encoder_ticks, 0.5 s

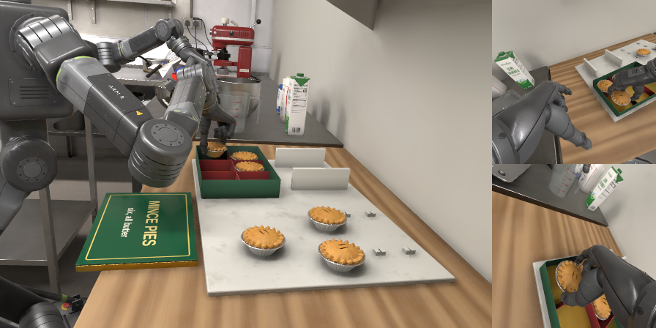R joints 28 56 -27 129 48 -79 32, 411 -239 68, 0 0 -100, 96 28 0, 43, tips 15 6 124, 15 85 125, 6 44 68, -10 41 61, -21 40 55. L joints 77 24 -63 97 75 -69 43, 473 -54 200, -24 -35 -91, -83 56 1, 72, tips 16 12 123, 16 -106 124, 6 -44 75, -10 -40 66, -22 -39 60. Torso joints 317. Base. Camera -175 -1083 375, 61 72 -33, 78 -62 7
2364,2687,1736,3514,2589,1148,2412,43,15,6,124,15,85,125,6,44,68,-10,41,61,-21,40,55,2925,2317,1335,3156,2903,1260,2535,72,16,12,123,16,-106,124,6,-44,75,-10,-40,66,-22,-39,60,317,0,0,2048

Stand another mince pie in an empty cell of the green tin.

2320,2684,1722,3497,2547,1196,2407,41,15,7,124,15,84,125,6,44,69,-10,41,62,-21,40,55,2925,2317,1335,3156,2903,1260,2535,71,15,12,123,16,-106,124,6,-44,75,-10,-40,67,-21,-39,60,317,0,0,2048
